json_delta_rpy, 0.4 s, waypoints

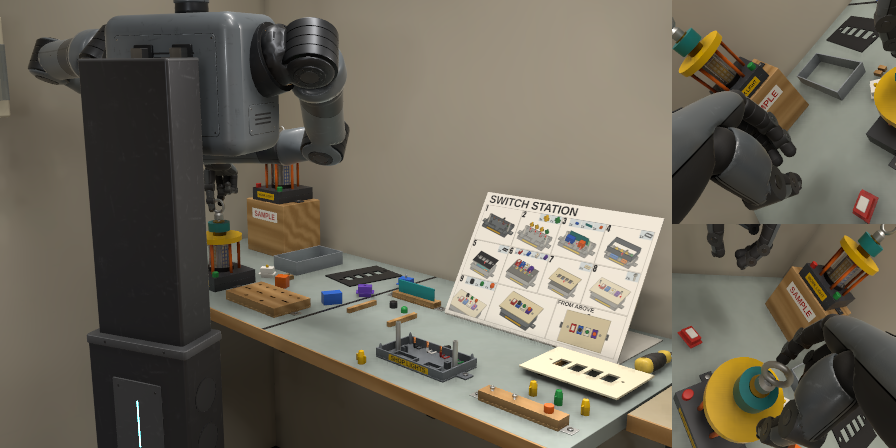R 467 238 216, 0 2 -100, 99 16 0, 39, tips 17 9 123, 27 84 125, 6 44 75, -13 40 67. L 578 405 218, 0 -1 -100, -74 67 -1, 17, tips 16 -30 123, 25 -64 125, 6 -63 124, -13 -40 66. Base. Camera -1152 -834 581, 89 41 -21, 42 -91 -1

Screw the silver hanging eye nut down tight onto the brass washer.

{"right": {"position": {"x": -10.9, "y": -14.3, "z": -3.0}, "rotation": {"roll": -0.5, "pitch": 0.0, "yaw": 0.0}, "thumb": {"thumb_x": 0.1, "thumb_y": 0.1, "thumb_z": 0.0}, "index": {"index_x": 0.0, "index_y": -0.1, "index_z": -0.1}, "middle": {"middle_x": 0.0, "middle_y": -0.1, "middle_z": 0.7}, "ring": {"ring_x": -0.1, "ring_y": 0.0, "ring_z": 0.1}}, "left": {"position": {"x": 0.1, "y": -1.2, "z": 0.1}, "grip": 0.18, "thumb": {"thumb_x": 0.1, "thumb_y": 0.1, "thumb_z": 0.0}, "index": {"index_x": 0.1, "index_y": 0.1, "index_z": 0.0}, "middle": {"middle_x": 0.0, "middle_y": -0.5, "middle_z": 0.8}, "ring": {"ring_x": -0.2, "ring_y": 0.1, "ring_z": -0.2}}, "base": {"forward": -0.1, "left": 0.0, "turn_left": 0.0}}
